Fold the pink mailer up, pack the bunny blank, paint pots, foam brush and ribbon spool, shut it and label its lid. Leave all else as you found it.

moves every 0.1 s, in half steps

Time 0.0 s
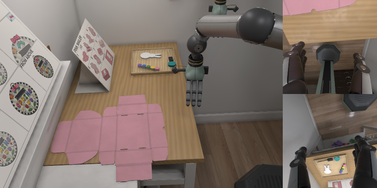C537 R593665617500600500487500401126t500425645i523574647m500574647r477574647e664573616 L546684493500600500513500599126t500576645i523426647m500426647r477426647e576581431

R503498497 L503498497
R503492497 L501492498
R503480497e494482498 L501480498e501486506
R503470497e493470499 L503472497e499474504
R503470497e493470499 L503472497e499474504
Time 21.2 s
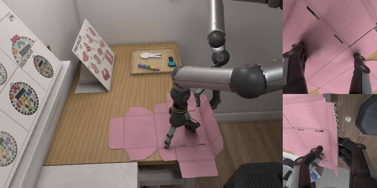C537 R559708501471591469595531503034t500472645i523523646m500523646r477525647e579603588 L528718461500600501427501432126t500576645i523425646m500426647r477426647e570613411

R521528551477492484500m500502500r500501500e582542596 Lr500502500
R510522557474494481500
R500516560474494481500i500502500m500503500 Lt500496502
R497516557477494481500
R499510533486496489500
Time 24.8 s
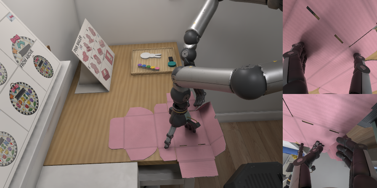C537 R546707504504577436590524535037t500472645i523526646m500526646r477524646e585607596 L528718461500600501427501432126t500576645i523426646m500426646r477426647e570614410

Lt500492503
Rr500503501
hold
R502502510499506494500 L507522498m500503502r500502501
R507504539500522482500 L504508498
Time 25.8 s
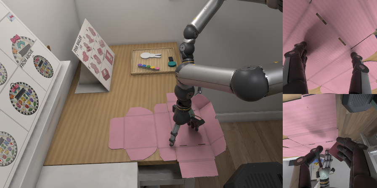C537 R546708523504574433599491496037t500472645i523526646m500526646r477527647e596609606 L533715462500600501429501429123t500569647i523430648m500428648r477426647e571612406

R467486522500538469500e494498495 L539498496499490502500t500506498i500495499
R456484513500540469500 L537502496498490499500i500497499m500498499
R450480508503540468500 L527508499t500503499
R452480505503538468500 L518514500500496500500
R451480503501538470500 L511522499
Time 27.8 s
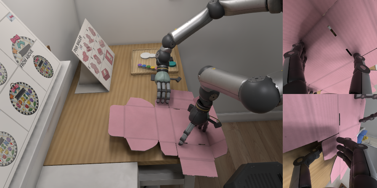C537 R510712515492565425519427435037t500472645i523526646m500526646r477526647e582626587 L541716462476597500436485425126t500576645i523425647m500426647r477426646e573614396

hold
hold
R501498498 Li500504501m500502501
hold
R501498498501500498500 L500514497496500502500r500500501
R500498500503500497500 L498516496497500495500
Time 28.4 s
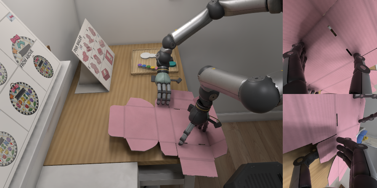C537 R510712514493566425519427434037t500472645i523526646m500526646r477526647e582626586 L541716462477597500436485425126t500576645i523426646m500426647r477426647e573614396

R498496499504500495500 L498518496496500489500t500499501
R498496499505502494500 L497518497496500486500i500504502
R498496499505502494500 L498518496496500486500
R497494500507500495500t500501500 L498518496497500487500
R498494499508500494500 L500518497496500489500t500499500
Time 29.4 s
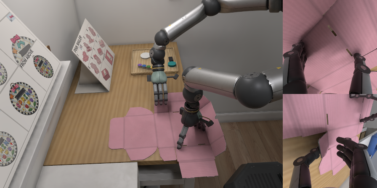C537 R508708511503581442506442419037t500471645i523526646m500526646r477526647e573616574 L540718462501600501434501425126t500577644i523426646m500426647r477426646e572615403

R502472450527500499500
R502480444524500502500 Li500505502
R504490441520500501500 Lr500501501
R504500439517500501500t500502500 Lt500496502
R504504449514500501500
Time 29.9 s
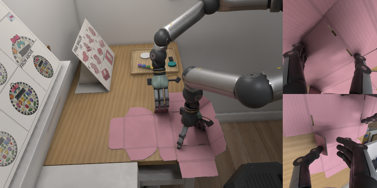C537 R509704498503591458506458409037t500472645i523526646m500526646r477526647e567610562 L540718462501600501434501425126t500577644i523426646m500426647r477426646e572616403

R502502473 Lr500501501
Rt500502500 Lt500495502
Li500506502m500503501
hold
Lr500502501
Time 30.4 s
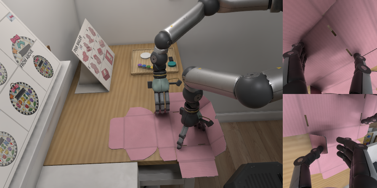C537 R509704493502593462506462408035t500473645i523526646m500526646r477526647e567610558 L540718462500600501434501425126t500577644i523425646m500425646r477425646e572616403

R498502512498500499500
R497502547496500499500 Lt500495503
R499500577493500499500t500500499 Li500507503
R503496588490500500500t500499500 Lt500494503
R515486582489500501500
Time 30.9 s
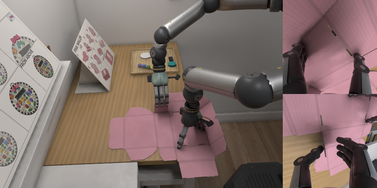C537 R509704505502591459506459409035t500474645i523526646m500526646r477526647e570610569 L540718462500600501434501425126t500576645i523425646m500425646r477425646e572615403

R537470577489500501500e543484595 Lm500504501
R558464571487500503500e557478607 Lm500504502r500503502
R572472564487498503500t500499500e567486602 Li500508503
R581490559489498501500
R583508553490500502500 Lr500503501
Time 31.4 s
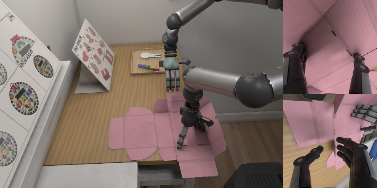C537 R525697526500586448508449415036t500473645i523526646m500526646r477526647e586607597 L540718462500600501434501425126t500576645i523425646m500426647r477425647e572615403

R586520553490500502500 Lt500494502
R583522550490498502500
R576526550492498501500 Lr500503501
R563534547493496502500 Li500508503
R539542540495496506500 Lt500493503
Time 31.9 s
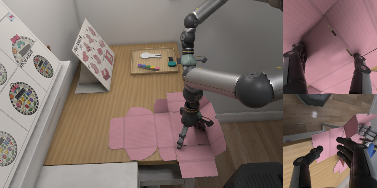C537 R546704541498581442511442419036t500472645i523526646m500526646r477526647e607610614 L540718462500600501434501425126t500577644i523426647m500426647r477426647e572616403

R517552532495494509500 Lm500504501
R501556521495494506500
R495552503492500501500
R495546488487504497500 Lt500492503
R499540470485504496500e480526483
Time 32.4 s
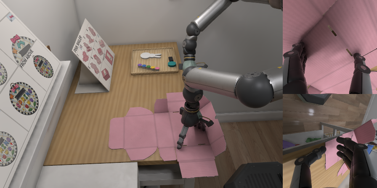C537 R548716545496576436515437424025t500484640i523526646m500526646r477526647e608616614 L540718462500600501434501425126t500577644i523426647m500426646r477426647e572616403

R500530456487502494500t500486505 Lm500504502
R502514437487498494500t500481508
R503496427487496497500t500477510 Lt500491504r500502500
R502478429487496497500t500477510 Lm500502501
R498466433488496493500t500481508 Lt500490504m500501500
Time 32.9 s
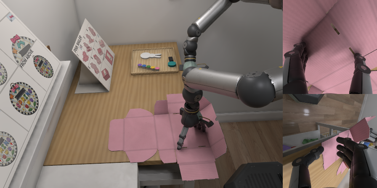C537 R548713540496573431511432427038t500470644i523526646m500526646r477526647e608616614 L540718461502600501434502425126t500578644i523429648m500429648r477429647e572616402

R494458435489496488500t500488505 Li500503501m500500501r500499499
R491450433489496488500t500499503 Lt500488504m500499500
R487438427489496491500t500513501 Lt500488505i500503501r500499500
R489428416492494494500t500528501
R493430398494494495500t500541501e463482475 Lt500488505r500499501
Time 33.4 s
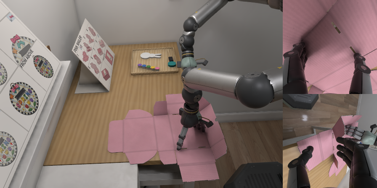C537 R546700528502572430505430428065t500444647i523526646m500526646r477526647e602612610 L539718460501600501434501425126t500577644i523428647m500427647r477427646e572615402

R496446411503498497500t500522497 Li500503502
R497456412507500501500t500510497 Lr500499500
R503474409514500501500 Li500503502m500501500
R506492401519500502500 Lt500489504
R494496425517500501500 Li500503501
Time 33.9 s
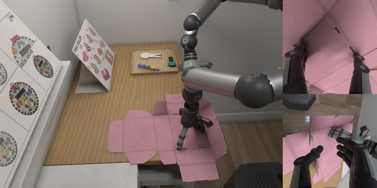C537 R546689499504578438506438422036t500472645i523526646m500526646r477526647e589610599 L539718460501600500434501425126t500576645i523427647m500426647r477426647e572615403

R467480486510500500500 L508528506
R443464541507500501500e489464491 Li500503501
R435456557509500502500e488458493 Li500503501
R432454551514500501500e479454475 Le498510512
R430458538523500501500 Li500502501
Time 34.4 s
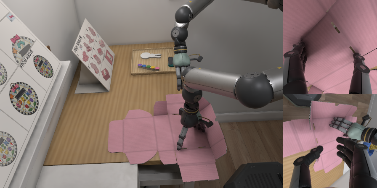C537 R532680505503584447506446416036t500472645i523526646m500526646r477526647e583601594 L539718460501600500434501425126t500576645i523427647m500426646r477426647e572615403

R427472528530500499500
R425496516537498496500
R428524506542498496500 Lr500499500
R436548499545498496500
R452566499539498496500 Li500502501
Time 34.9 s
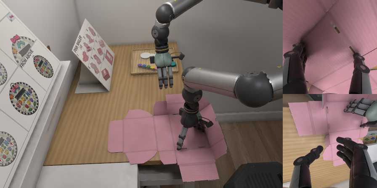C537 R514680510506596474506473404036t500472645i523526646m500526646r477526647e568592565 L539718460501600500434501425126t500576645i523426647m500426646r477426647e572614403

R473574504527500499500
R488578511517500501500 Li500502501m500501501
R496578515512498502500 Li500502500
R501568508
R504558501503500503500
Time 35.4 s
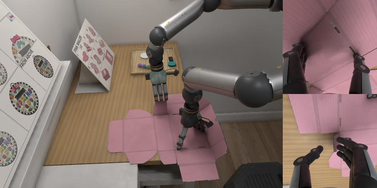C537 R509700512508599493507492401036t500472645i523526646m500526646r477526647e564603549 L539718460501600500434501425126t500576645i523426646m500426647r477426647e572614403

R502542494504500501500
R503526484506500499500
R503510474506500499500 Lt500489503r500500499
R505502465508500499500
R504496470508500499500 Li500502501
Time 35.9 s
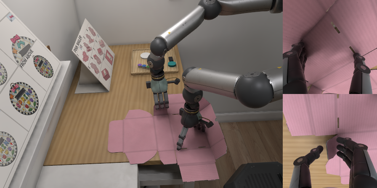C537 R510708506508600499507498400036t500472645i523526646m500526646r477526647e564607539 L539718460500600501434501425126t500576645i523426646m500425647r477426646e572614403

R504496483 Lm500502501
Lt500488504
Li500502502r500500501
Lt500488505
Lm500503501
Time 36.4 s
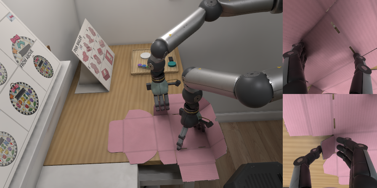C537 R510708504508600501507500400036t500472645i523526646m500526646r477526647e564607536 L539718460501600501434501425126t500576645i523426647m500426647r477426647e572614403

hold
R502502504
hold
R502502504 Lr500501500
hold
hold
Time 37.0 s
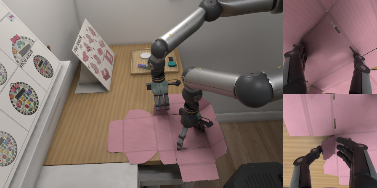C537 R510708504508600501507500400036t500472645i523526646m500526646r477526647e564607536 L539718460501600500434501425126t500576645i523426647m500426647r477426646e572614403

R501476511492500504500e497474542
R502456523481500508500 L508526506
R501458543473500511500 L506522505
R501476555464498515500 L505518504
R504500558460498517500 L503516503i500501500r500501501
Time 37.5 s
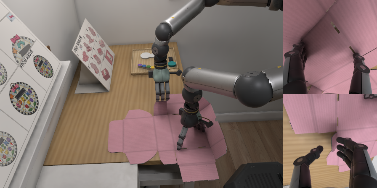C537 R510700513498598478509478403036t500472645i523526646m500526646r477526647e567601563 L539718460501600500434500425126t500575645i523426647m500426646r477426646e572614403

R510524557458498517500 L503512500
R515544551456496516500 Lm500503501
R517554540461496512500 Lt500490504
R514550524475498508500 Li500502501m500504501r500502501
R510538510 Lt500491503
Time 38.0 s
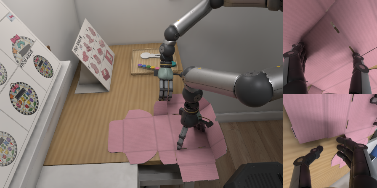C537 R513711523489586450515452414036t500472645i523526646m500526646r477526647e581613589 L539718460500600500434500425126t500574646i523426646m500425646r477425646e572614402

R512524502496500502500 Lt500492503r500502501
R518514500 Lr500503501
R522504502 Li500503501
R524502502500502500500 L503512500500502500500t500493503m500504502
R523502503500506500500 L503512500500506500500t500493502r500503501
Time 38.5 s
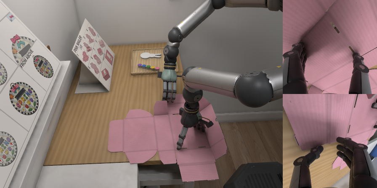C537 R517714524487585449514451414036t500473645i523526646m500526646r477526647e584615593 L539718460500600500433500426126t500574646i523425646m500426646r477425646e572614402

R522502502501508498500e508496512 L503512500500508500500
R516502500t500499500 Lt500494502i500503501
R507500498 L501512498500502500500r500504501
Lt500495502
hold
R503498500 L500514497t500495502i500504502m500505502r500504502
R506478502 L500520497r500504502
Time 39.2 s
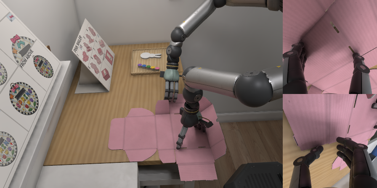C537 R519714524486585450512451414036t500473645i523526646m500526646r477526647e586614595 L539718460500600500431500428126t500574646i523425646m500425646r477425646e572614403

R513456506497500497500 L503526497t500496502r500505502
R547460518495500493500t500499500 L501528496i500505502
R585476532493500489500 L501530496t500496501
R600482539490500490500 Lm500506502
R602488540490498490500e572488557 Li500506502
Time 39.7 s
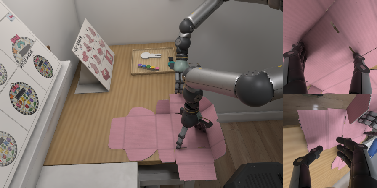C537 R533706530490584446509447416037t500472645i523526646m500526646r477526647e598611608 L539718461500600500430500428126t500575645i523425646m500425646r477425646e572614403

R588498538492496494500t500501500 Lr500506502
R569510536493496496500 Lt500495502
R541532532496494502500
R516548528498492506500 Lm500506503r500505503
R500554516493496505500 Lt500495503
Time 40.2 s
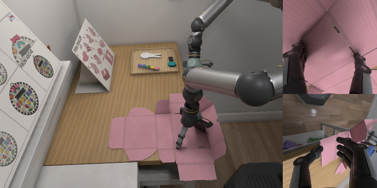C537 R552711541494580441513442420036t500472645i523526646m500526646r477526647e611611616 L539718461500600501430501428126t500576644i523425646m500426646r477426646e572614403

R494552501487502500500 Li500506503r500506503
R494542482485504496500
R494528466485504496500 Lr500506502
R496506458487502497500
R497486459491500498500 Li500506502
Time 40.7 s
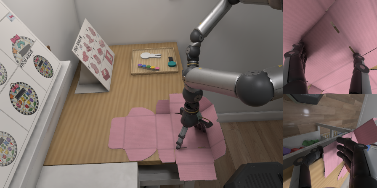C537 R551720536495572431510432428036t500473645i523526646m500526646r477526647e607618613 L539718461500600501430501428126t500576645i523426647m500426647r477426647e572614403

R500466466494500498500
R496450473494500498500e499480504
R493446476497500495500
R490442468498500490500
R487438456499500489500 Li500506502m500506502
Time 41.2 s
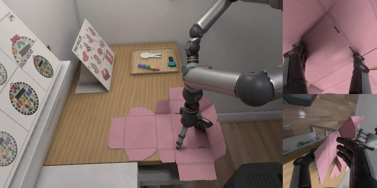C537 R550709529497569428507428431036t500472645i523526646m500526646r477526647e606614613 L539718461500600501430501428126t500576645i523426647m500426647r477426647e572614403

R485432443500500490500
R486434432504498493500 Li500507502
R488440420507498495500
R491452407511500499500e450482464 Lt500495501r500506501
R495468402516500500500e435482449
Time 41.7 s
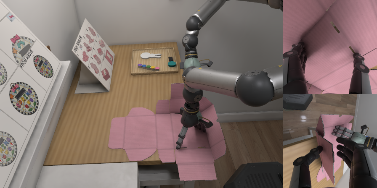C537 R547691508502573431502431427037t500471645i523526646m500526646r477526647e596610607 L539718461500600501430501428126t500576645i523426646m500426647r477426647e572614403

R499486398518500500500e427488435
R495498408520500501500
R475486467513500500500t500502500 Lm500507502
R450470529506500499500 Lt500494503i500507503r500505502
R436458556507500501500
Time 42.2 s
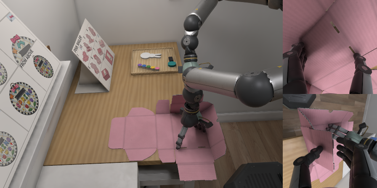C537 R542686495502581442502442419036t500472645i523526646m500526646r477526647e584605595 L539718461500600501430501428126t500576644i523426646m500426646r477426646e571614403

R434456552513500500500
R433458541521500499500 Lr500505503
R428464531528500500500
R424488520537498496500e444448410
R427518510542498493500e435458374 Lt500494503
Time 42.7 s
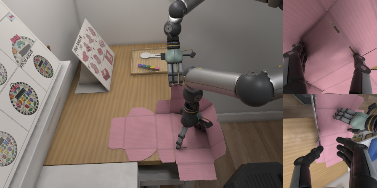C537 R523677507503592460502460408035t500473645i523526646m500526646r477526647e576593582 L539718461500600501430501428126t500576645i523426646m500426646r477426647e572614403

R432542501544498494500t500499500 Lr500505502
R443560500541498495500
R465574505531500497500 Lm500506503
R482580509521500499500 Li500508503
R495578512513498500500
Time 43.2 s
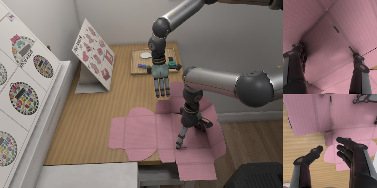C537 R511693509508599490502490401036t500472645i523526646m500526646r477526647e565596552 L539718461500600501430501428126t500575645i523425646m500426647r477426647e572614403

R499570507507498501500
R502560501504500501500
R501548496
R500532484504500501500
R500516474507500501500
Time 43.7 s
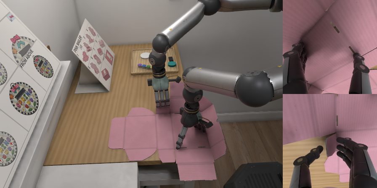C537 R511707509508600494502494400036t500472645i523526646m500526646r477526647e564605545 L539718461500600501430501428126t500575645i523426646m500426647r477426647e572614403

R502504466508500499500
R502496466510500498500 Lt500495502
R502496476
Li500509503
Lm500507502
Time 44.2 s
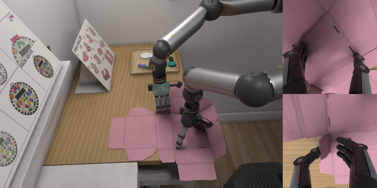C537 R512708502509600500502500400036t500472645i523526646m500526646r477526647e564606535 L539718461500600501430501428126t500575645i523426646m500426647r477426647e572614403

Lr500505501
hold
hold
R498500499 Lt500494502
R497500497 Lr500504502
hold
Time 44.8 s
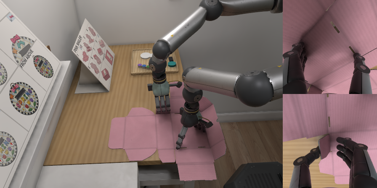C537 R511708502508600500503500400036t500472645i523526646m500526646r477526647e564606535 L539718461500600501430501428126t500576645i523426646m500426646r477426646e572614403

hold
Li500509504
hold
Rt500518500i500517501m500492502r500495500
Ri500520502
Rt500518499i500520501m500491501
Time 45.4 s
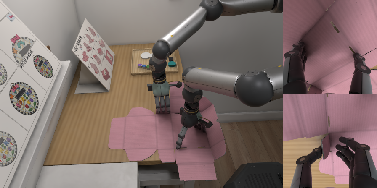C537 R511708502509600500503500400028t500478646i523533647m500524647r477524647e564606535 L539718461500600501430501428126t500576645i523426647m500426646r477426647e572614403

Rt500518498i500520499m500488499
Rt500518497i500518499m500489499 Li500509503m500506503
Rt500518496i500514499m500491499
Rt500512497i500510499m500494499
Rt500504497m500489496
